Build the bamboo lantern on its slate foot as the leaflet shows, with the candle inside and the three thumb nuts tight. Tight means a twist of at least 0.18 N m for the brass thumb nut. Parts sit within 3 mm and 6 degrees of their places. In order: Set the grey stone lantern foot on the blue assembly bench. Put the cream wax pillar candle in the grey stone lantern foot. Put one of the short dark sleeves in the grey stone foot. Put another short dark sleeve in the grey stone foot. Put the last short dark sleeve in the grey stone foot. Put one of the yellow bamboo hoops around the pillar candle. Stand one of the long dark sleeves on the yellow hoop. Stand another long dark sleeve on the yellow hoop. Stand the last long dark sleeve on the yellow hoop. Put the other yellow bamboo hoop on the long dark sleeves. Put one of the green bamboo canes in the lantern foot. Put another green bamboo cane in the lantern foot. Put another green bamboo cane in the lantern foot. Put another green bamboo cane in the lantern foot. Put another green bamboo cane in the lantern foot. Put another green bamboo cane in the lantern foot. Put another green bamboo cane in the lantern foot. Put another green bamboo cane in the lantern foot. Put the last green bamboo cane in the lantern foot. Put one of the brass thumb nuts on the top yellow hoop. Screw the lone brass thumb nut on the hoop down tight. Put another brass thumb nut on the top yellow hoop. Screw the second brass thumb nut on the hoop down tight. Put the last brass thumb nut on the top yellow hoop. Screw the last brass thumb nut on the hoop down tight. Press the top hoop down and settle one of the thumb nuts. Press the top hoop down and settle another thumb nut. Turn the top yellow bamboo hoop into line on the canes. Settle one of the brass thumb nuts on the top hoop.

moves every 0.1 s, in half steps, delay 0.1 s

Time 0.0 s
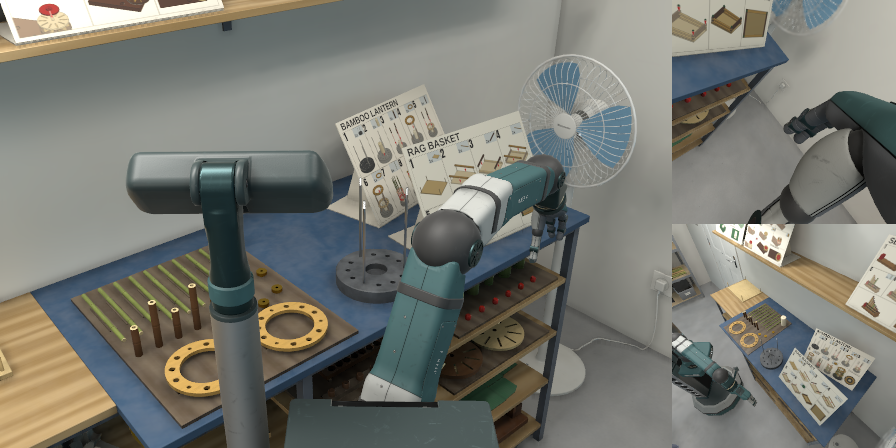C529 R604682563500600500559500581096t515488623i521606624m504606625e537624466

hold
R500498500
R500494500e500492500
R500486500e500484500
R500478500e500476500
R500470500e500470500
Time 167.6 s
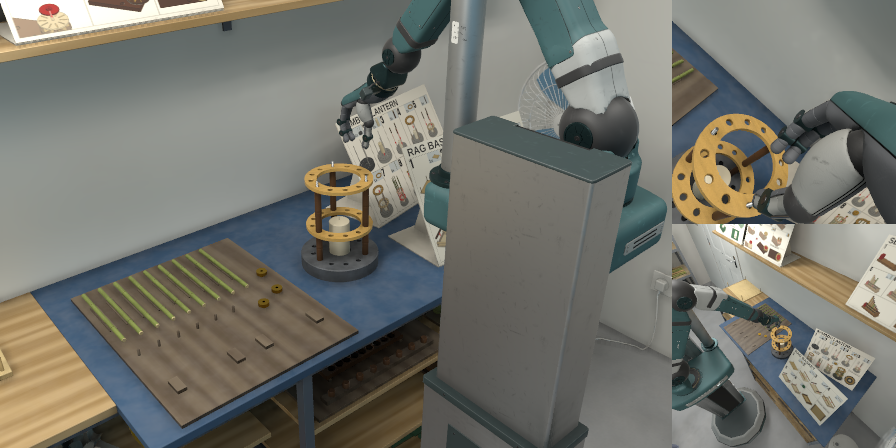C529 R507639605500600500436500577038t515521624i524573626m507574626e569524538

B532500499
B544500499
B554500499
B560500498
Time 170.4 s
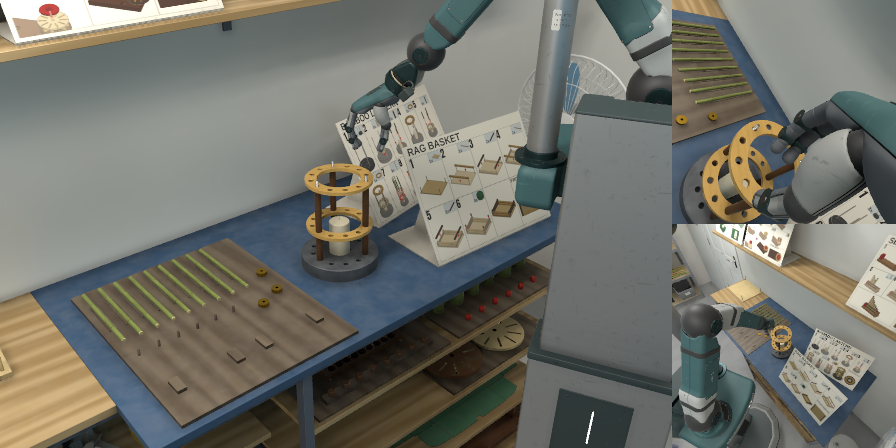C529 R512639595500600500408500539038t515521624i524573626m507574626e596524563

B500500585
B500500585
B500500587
B500500587
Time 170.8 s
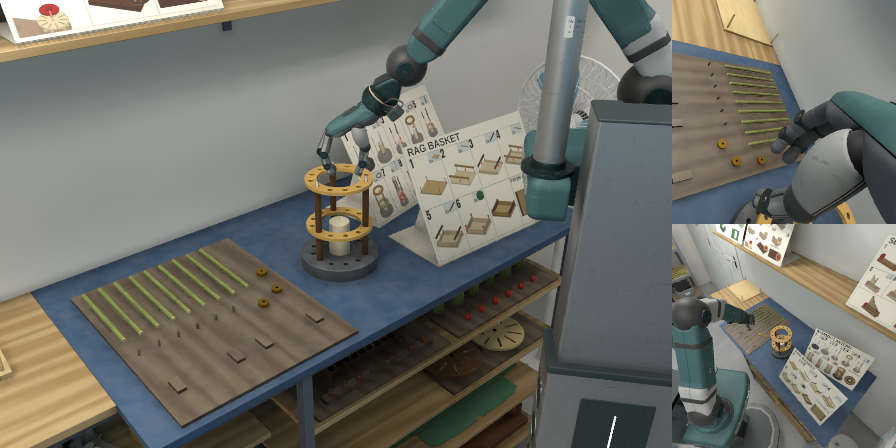C529 R500639563500600500401500515038t515521624i524573626m507574626e590524553

B500500587
B500500586
B500500584
B500500582
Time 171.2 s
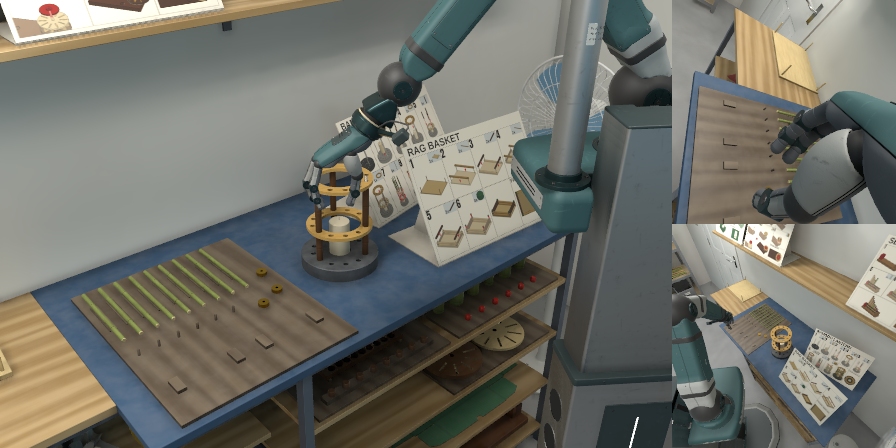C529 R496639528500600500401500490038t515521624i524573626m507574626e586524542

B500500579
B500500576
B500500573
B500500569
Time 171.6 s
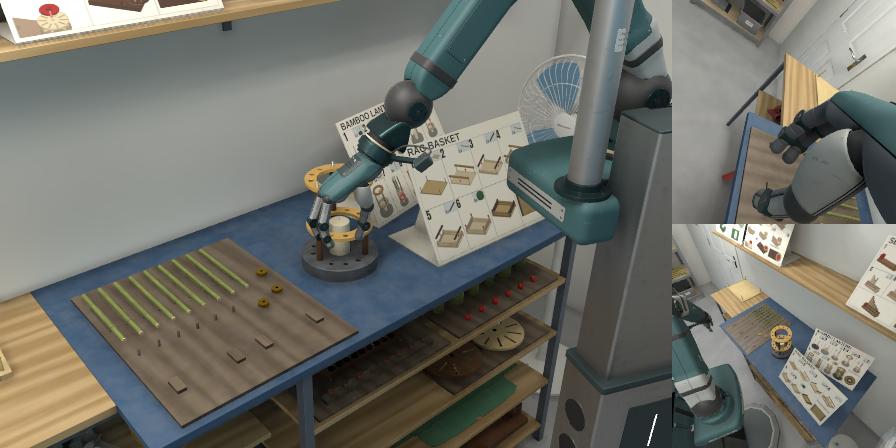C529 R501639496500600500406500467038t515521624i524573626m507574626e585524530

B500500564
B500500558
B500500553
R500498502 B500500548
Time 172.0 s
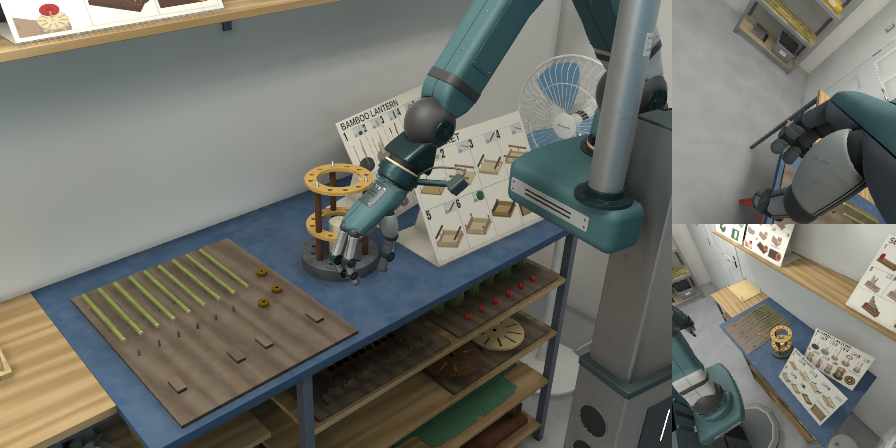C529 R510639472500600500414500449038t515521624i524573626m507574626e586524521

B500500541
B500500535
B500500528
B500500522
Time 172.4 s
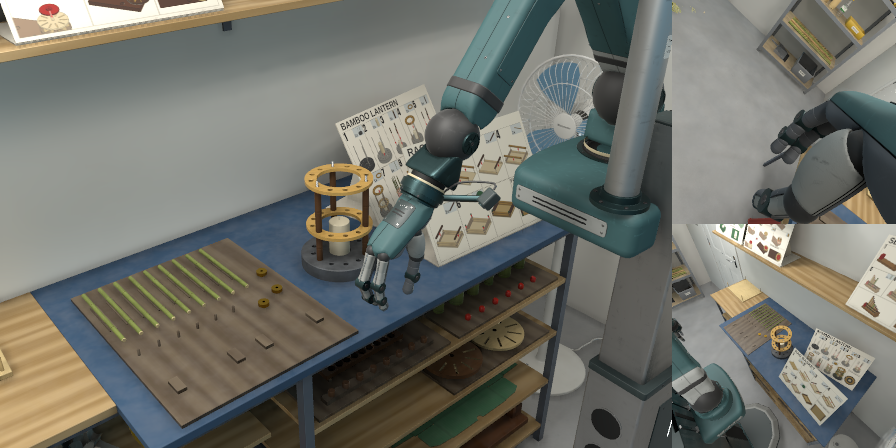C529 R519639457500600500421500439038t515521624i524573626m507574626e588523516

B500500515
R500500502 B500500508
B504500502
B513500500
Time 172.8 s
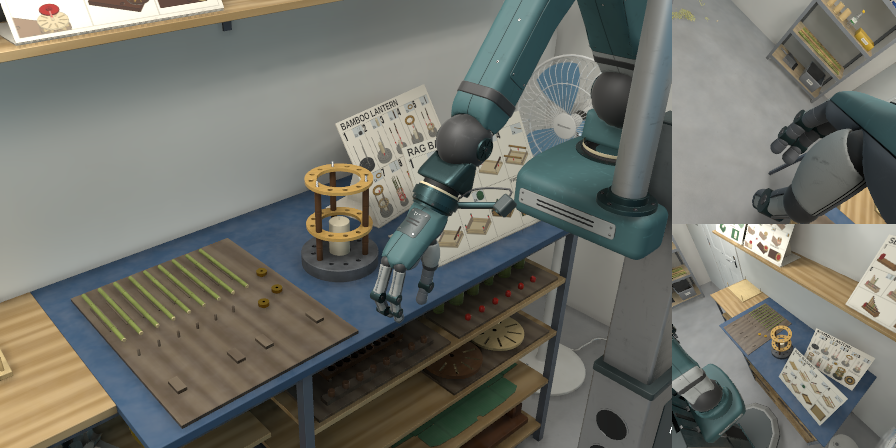C529 R522639451500600500424500435038t515521624i524573626m507574626e588523513

R498500502 B521500499
B520500499
B511500499
hold
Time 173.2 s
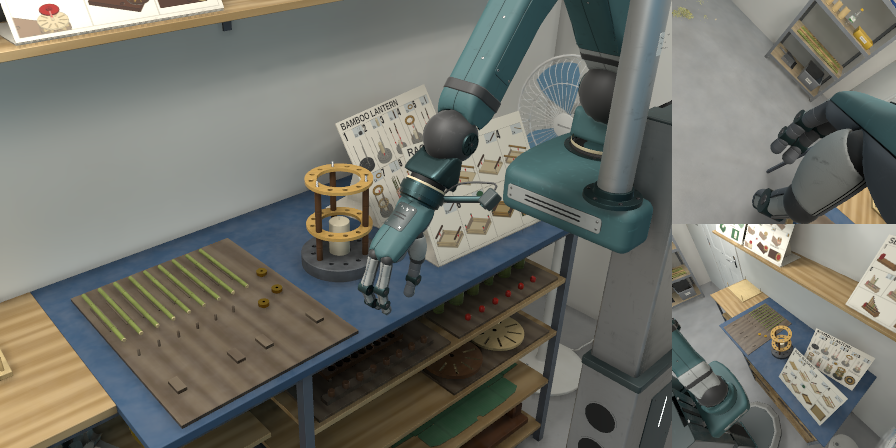C529 R517639457500600499424500435038t515521624i524573626m507574626e584524519

hold
hold
hold
hold
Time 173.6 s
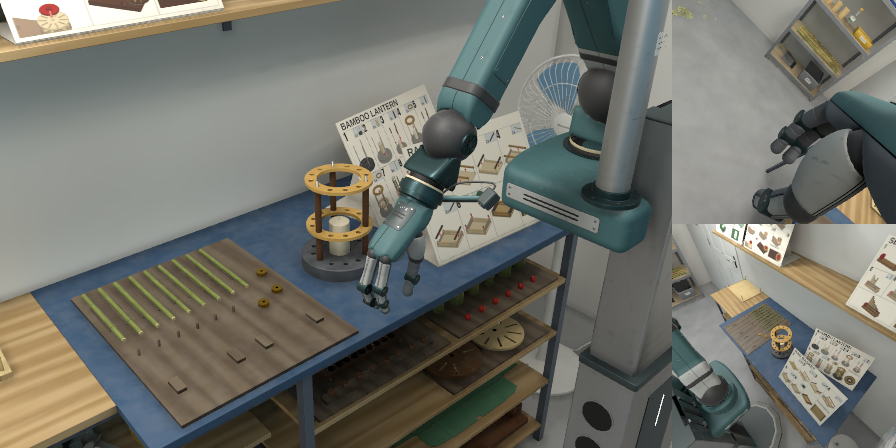C529 R518639457500600500424500435038t515521624i524573626m507574626e584524519

hold
hold
hold
hold
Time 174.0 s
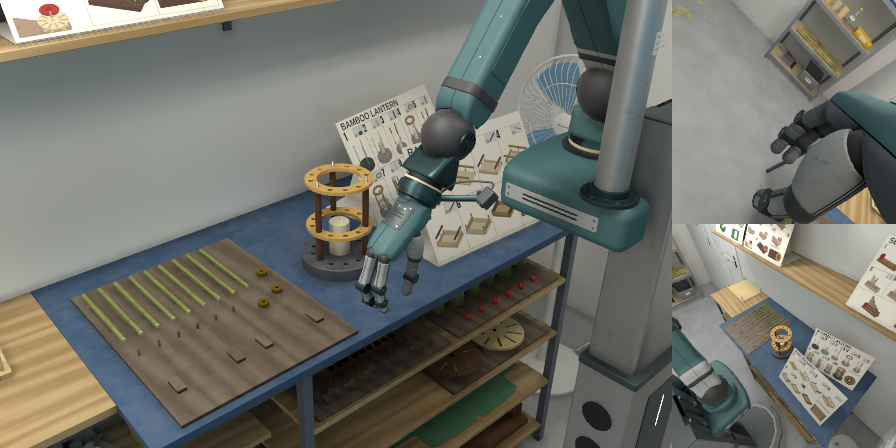C529 R517639457500600500424500435038t515521624i524573626m507574626e584524519

R500504500
R502516500e500516500
R500530500e502532502
R500544500e500544500
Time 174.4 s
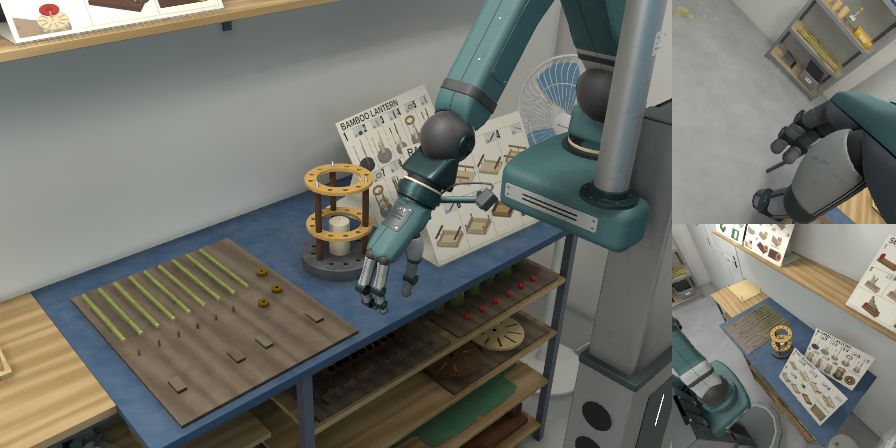C529 R517641457500600500424500435038t515521624i524573626m507574626e583525519

R500552500e496548496
R500552500e496546496
R500544500e498544500
R500542502e500542500
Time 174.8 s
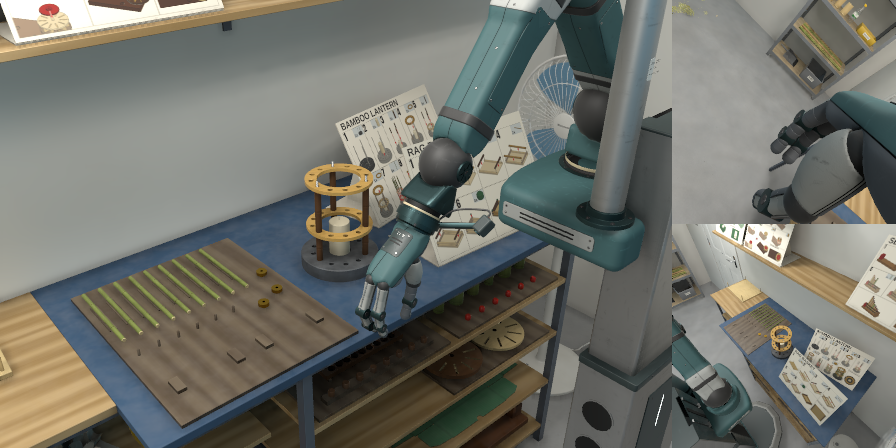C529 R517651457500600500424500435038t515521624i524573626m507574626e583535518

R502542502e500542500
R502540500e500542500
R500538500e502540500
R500538500e500540500
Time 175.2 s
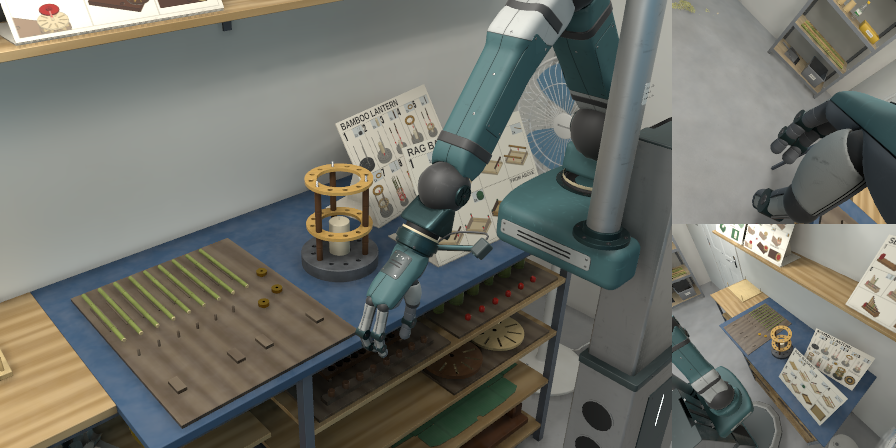C529 R517660457500600500424500435038t515521624i524573626m507574626e583543518

R500532500e504538504
R500518500e506526506
hold
hold
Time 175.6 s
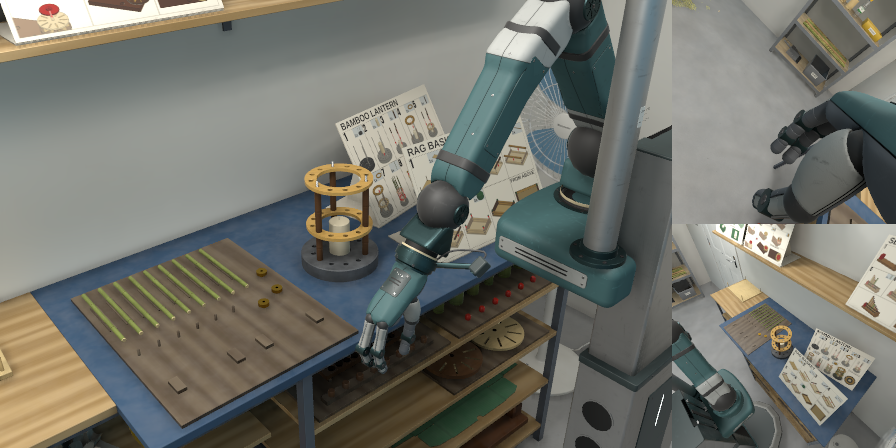C529 R517667457500600500424500435038t515521624i524573626m507574626e583551519

hold
hold
hold
Rt500498500i500502500m500499499
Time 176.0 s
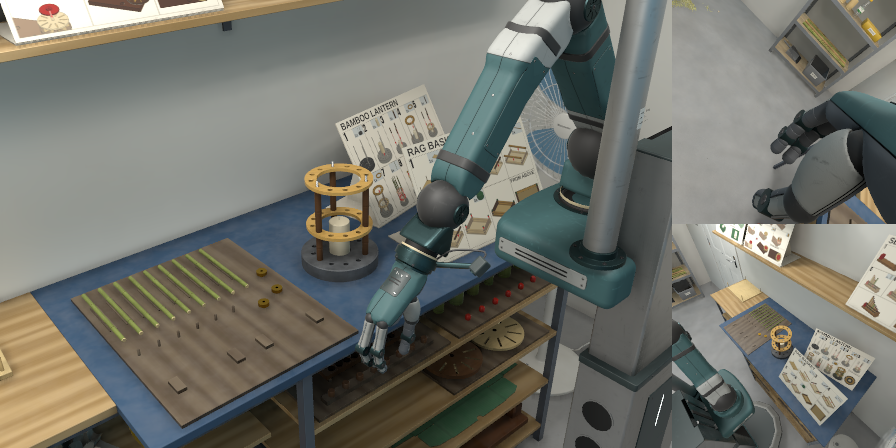C529 R517667457500600500424500435038t515521624i524573626m507574626e584551519

Rt500491502i498511502m499488492
Rt500479501i496522501m498475477
Rt500473499i495524499m499472459
Rt500476497i494521496m502482461
Ri495512497m502494476
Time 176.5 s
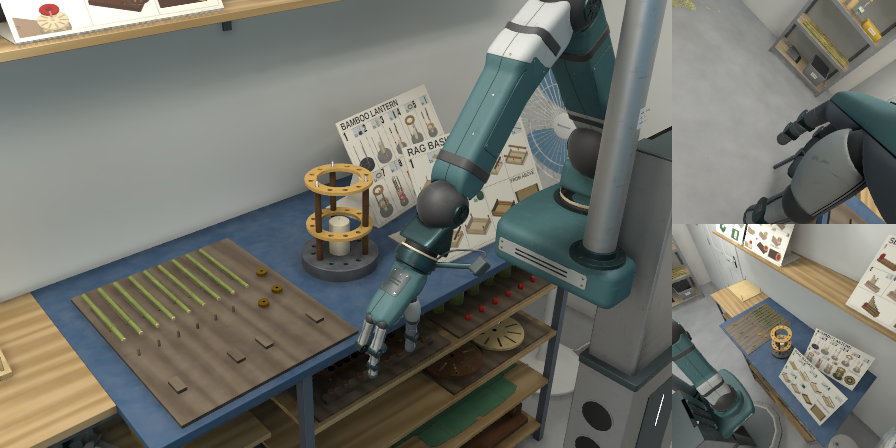C529 R517667457500600500424500435054t515502626i520594627m505549602e584551519

Rm500500489
hold
Rm500501497
R492502506500500502500
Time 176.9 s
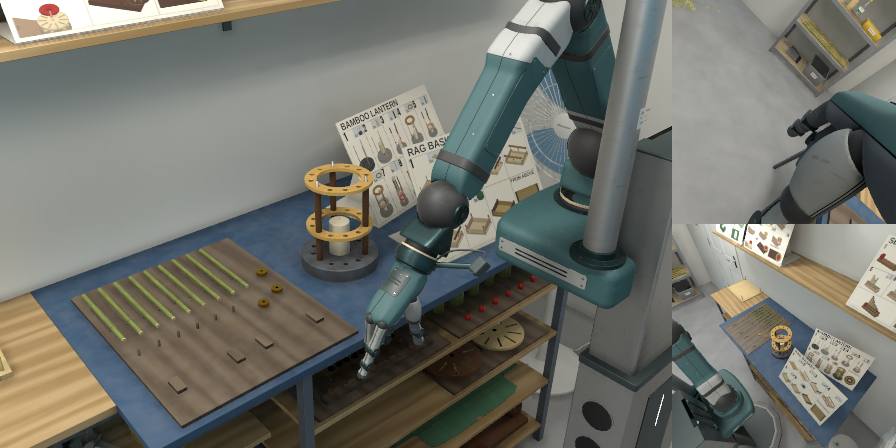C529 R517667457500600500424500435071t515488623i516606624m506543576e584551519

R479508517502500504500m500500499
R459514532502500508500
R442518545505502512500
R431522557507502514500
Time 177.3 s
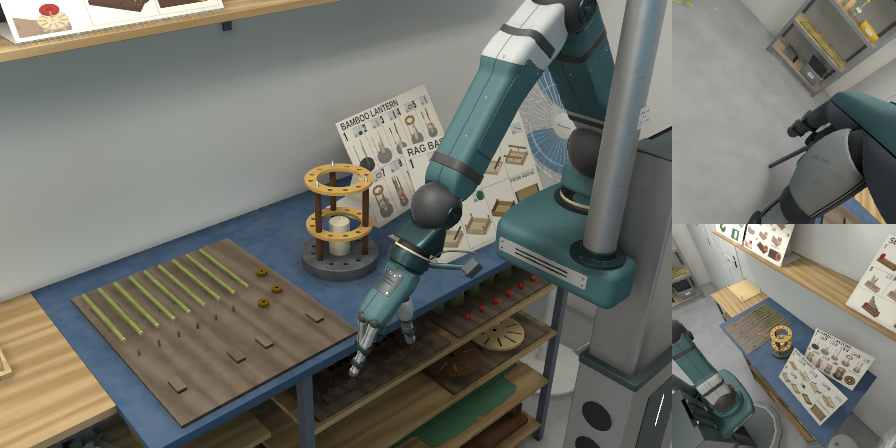C529 R513668461497600501424498435072t515488623i516606624m506544574e581552519

R423526564507500516500
R419526566509500516500
R417526570509500516500
R419526574511502516500
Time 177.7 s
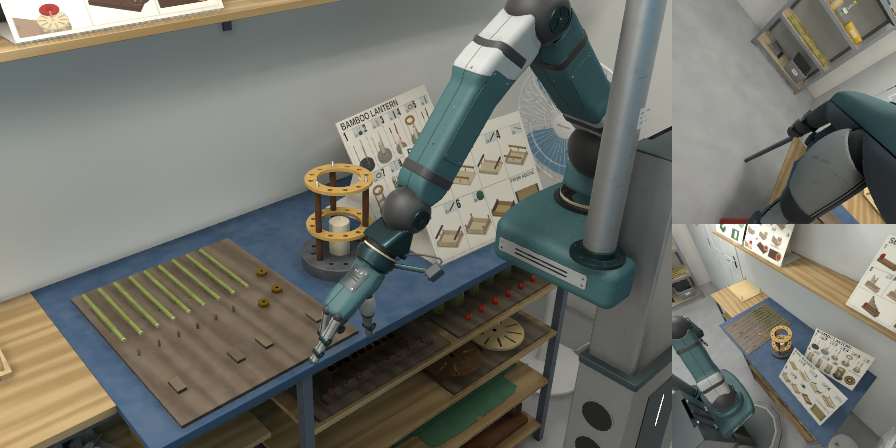C529 R497674473487599506424494435072t515488623i516606624m506544574e573556521

R424528578511502516500
R426526580511500518500
R430526583513502515500
R434526587513502515500
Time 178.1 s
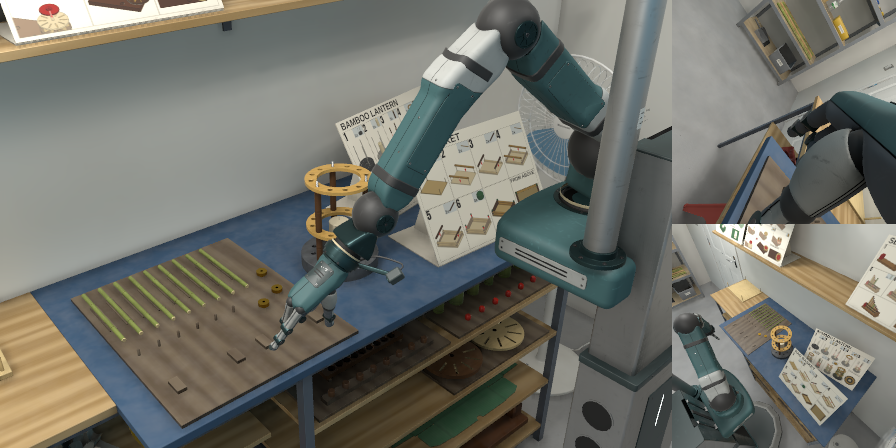C529 R480679488476596513424490435072t515488623i516606624m506544574e563562525

R438524589513502515500
R442524591513502513500
R444524591515502513500t500501500i500499500
R446526595515502511500t500504501i500497501
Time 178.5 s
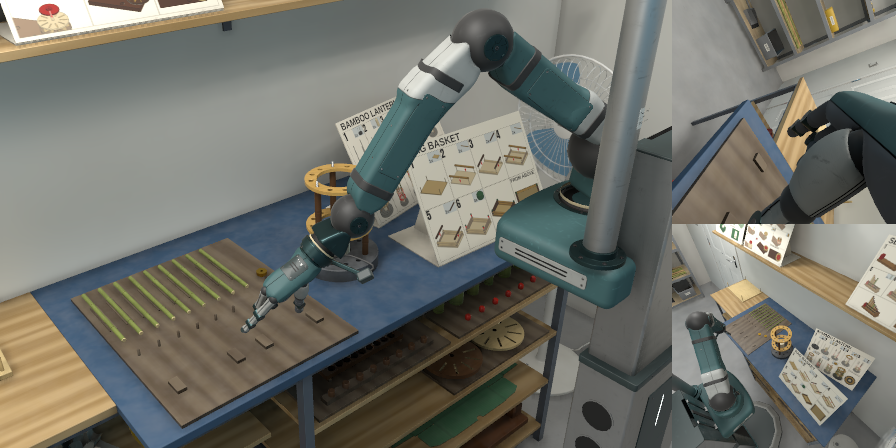C529 R466684507467592523424488436072t515488623i516606624m506544574e555568531

R448526597515504511500t500512503i500489503m500500497
R452524596515504511500t500504501i500497501m499500500
R457524598517504511500t500502500i500498500m500500501
R463524600517504511500t500502499i500497499
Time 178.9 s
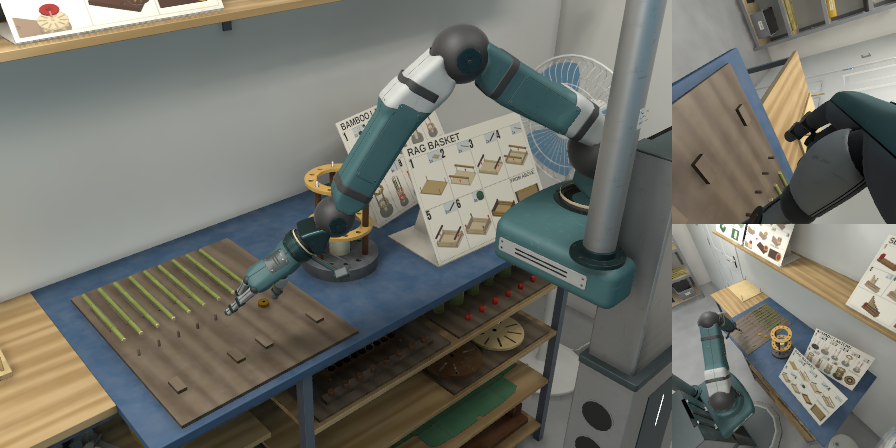C529 R455690526460586533424489436060t515495625i516598626m506544573e548576538

R465524602517504511500t500505500i500494500
R469524604518504509500t500510498i499488494
R475524605518504507500t500510493i500494498
R477524605516506507500t500512487i500489486
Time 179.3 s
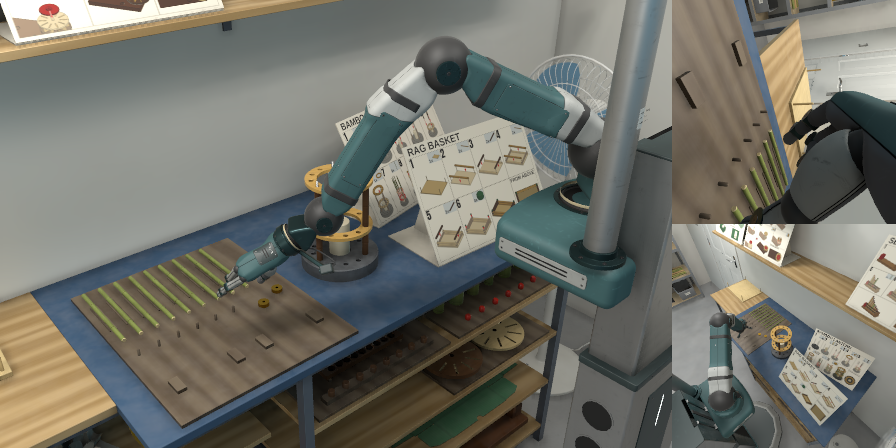C529 R447695548455578544423492437052t515500624i515591625m506544575e543583547

R479524605516506507500t501511484i501489485
R479524605518506507500t501512488i501489487
R479524607518504507500t501513494i501491495
R481524599518504505500i501491499
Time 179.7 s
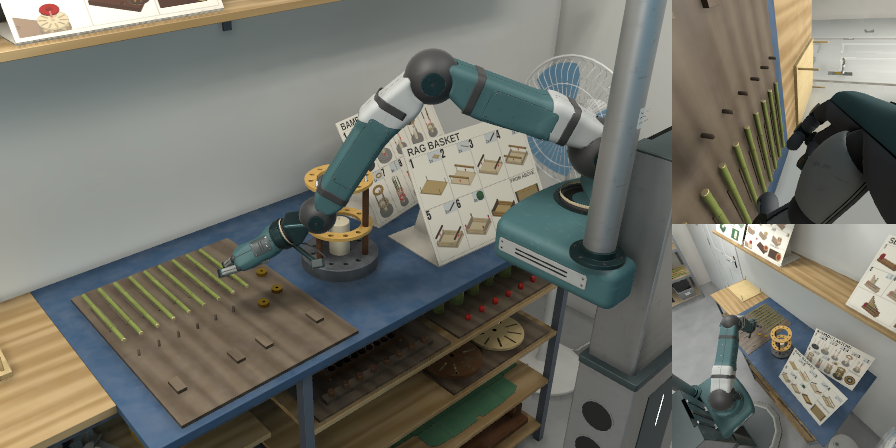C529 R441700570454569555421495439029t516515609i516576609m506544575e540591556

R482526589516504505500t501511499i501488500
R487530565512504503500i501495500
R494536536i501495500
R499528514t500503500i500499500
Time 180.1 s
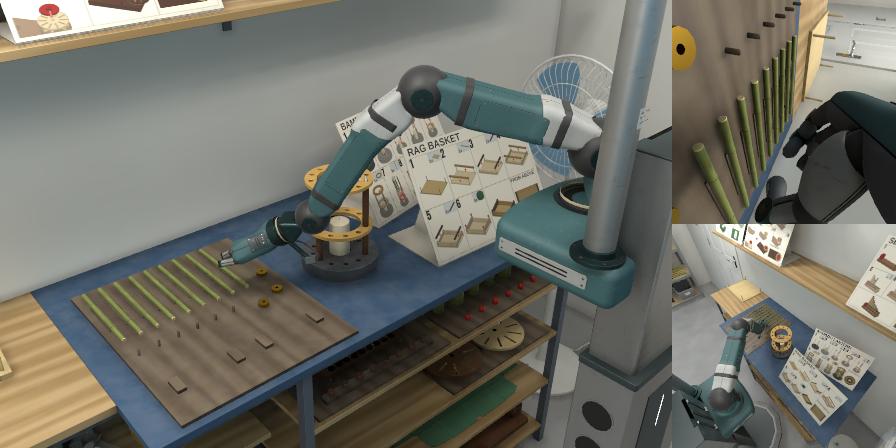C529 R437705589454561564419500441011t517528606i517565608m506544575e537601564

Rt500495499i501495498m500500499
Rt500499500i500497500
Rt500502500i500498500
Rt500503501
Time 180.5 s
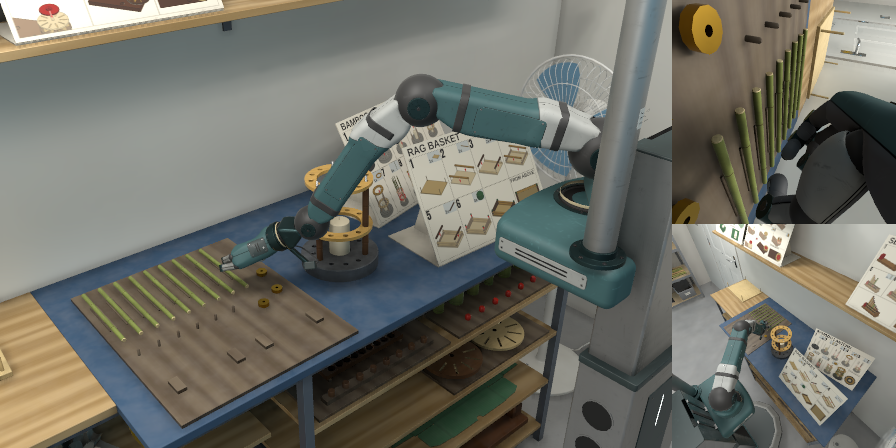C529 R437709590454561565419500442009t517528606i518562607m506544574e537604565

Rt500501500i500499500
R504510500t501503498i501495498m500500499
R508524500t500501499i500498499m500500501
R508538502t500501500i500501500m500500501
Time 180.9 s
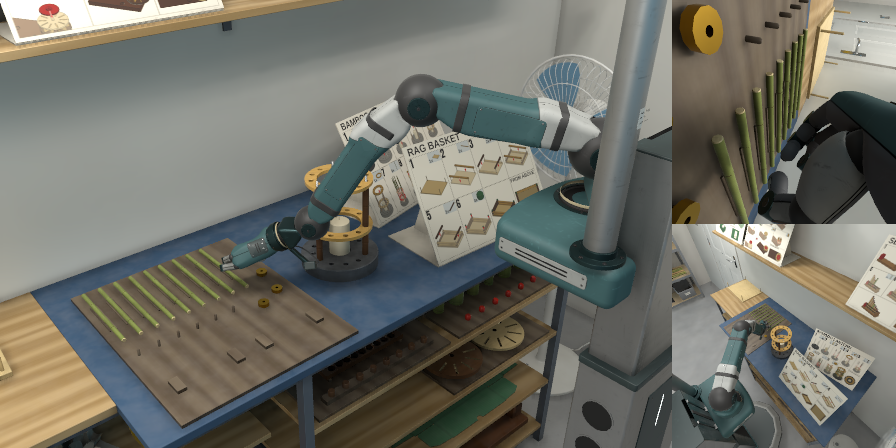C529 R437709590454561565419500442005t518531606i518560607m506543573e537605565

R506542502
R506542502
R504532500
R502522500
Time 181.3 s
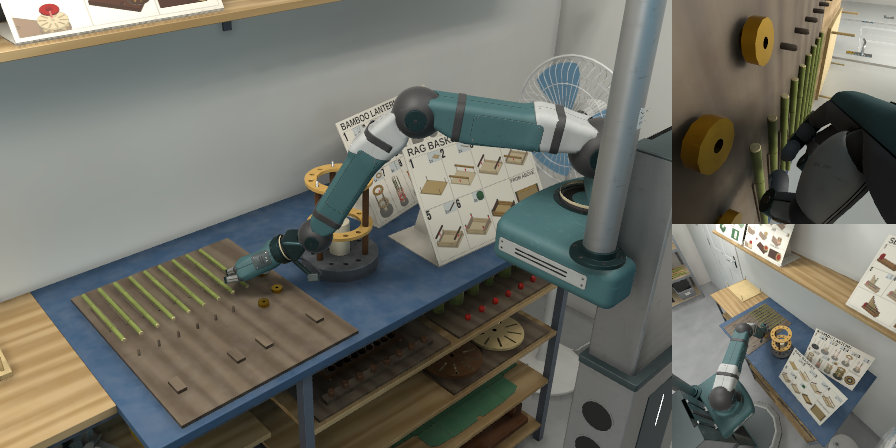C529 R439718591454561565418500442005t518532606i518561607m506543574e535611565

R500514500
R500508500
hold
hold
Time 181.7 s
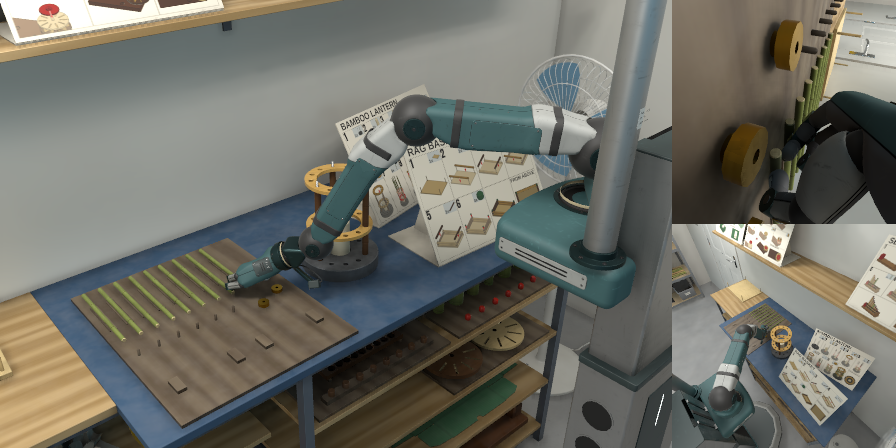C529 R439721591454560565418500442005t518532606i518561607m506543574e535614566

Rt500505500i500496500
hold
Ri500496500
Ri501495500
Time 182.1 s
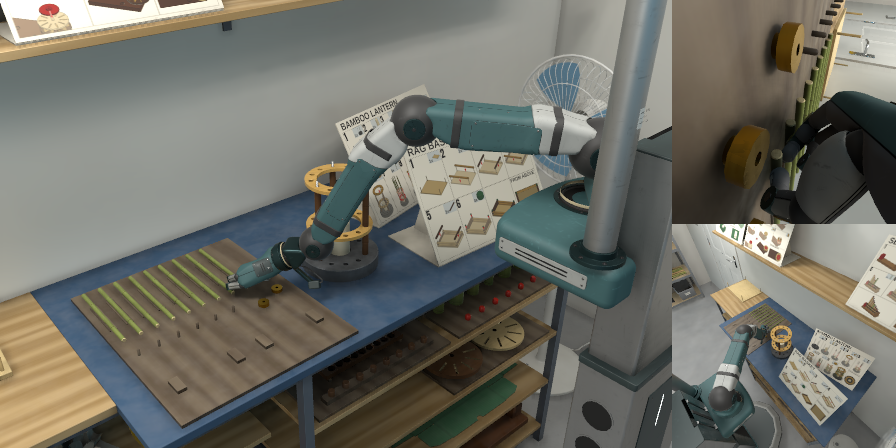C529 R439722591454561565418500442000t518536606i518559608m506543574e535614565

hold
Rt500497500i500500499
Rt501504496i501495496m500500498
Rt502511493i502489493m500500497
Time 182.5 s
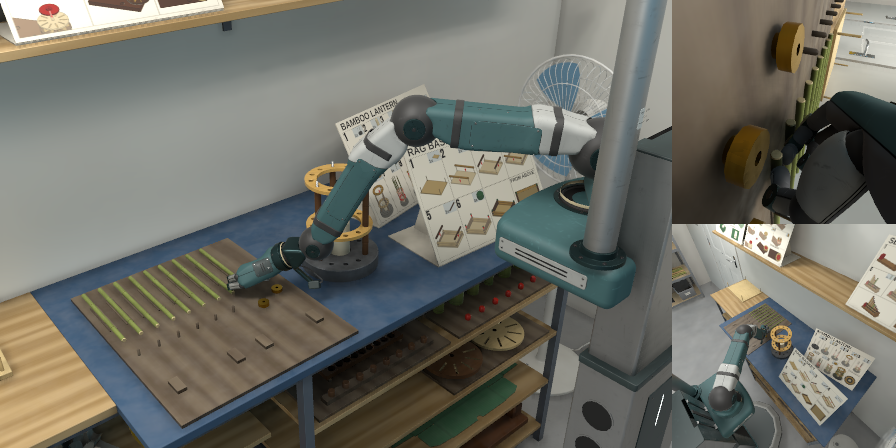C529 R439722591454560565419500442000t517536606i519556608m506543574e535614565

Rt502516491i503485491m500500497
R504500496m500500497
R508500492t502514492i503487492m500500497
R512500489500498500500t501510494i502490494m500500497
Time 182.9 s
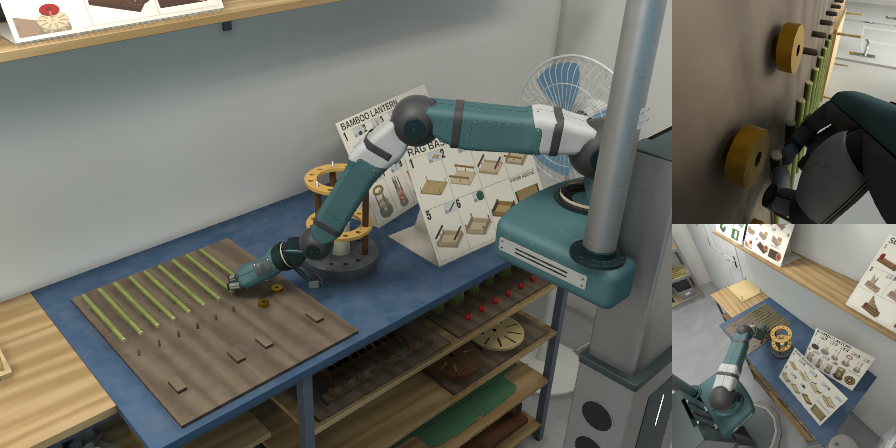C529 R439722590454560565419500442000t518536606i519555607m506544571e535614565

R513500487t501507496i501493496m500500497
R513500485500498500500m500500497
R511500487i501493496m500500497
R508500492m500500497
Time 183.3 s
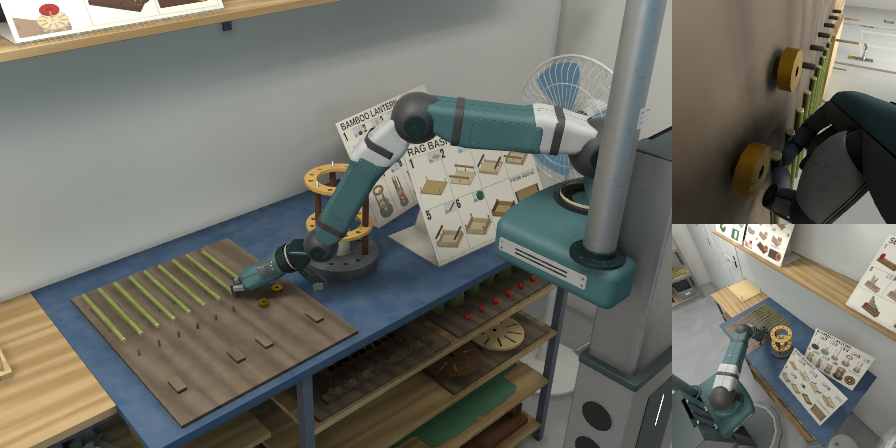C529 R442722588453560564419500441000t517536606i519555607m507544567e535612564

Rt501505497i501495497
Rt500502499i500498499m500500501
R500500500t500499500i500501500
Rt500496500i500504500
